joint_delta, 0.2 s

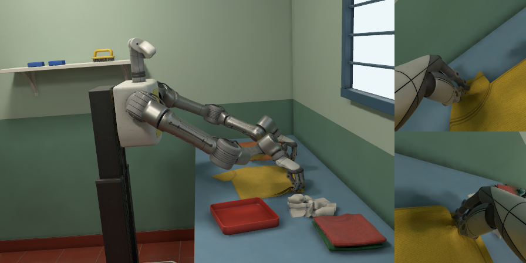R joints 55 25 -71 78 22 -92 112, 735 -141 817, 6 -3 -100, 70 -71 7, 0, tips 20 55 129, 28 64 136, 6 60 135, -11 55 132. L joints 56 35 -67 82 29 -62 68, 777 138 854, 3 0 -100, -100 0 -3, 0, tips 20 -57 130, 29 -61 137, 5 -45 129, -11 -52 132. Torso joints 754. Base. Camera 312 -1794 1482, 0 98 -22, 100 -1 -7

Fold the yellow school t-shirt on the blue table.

R491512499529471495521500t503528482i493474488m500487494r500501500 L481524507565453478532500t503470480i490531484m500500500r500500500 B500500500
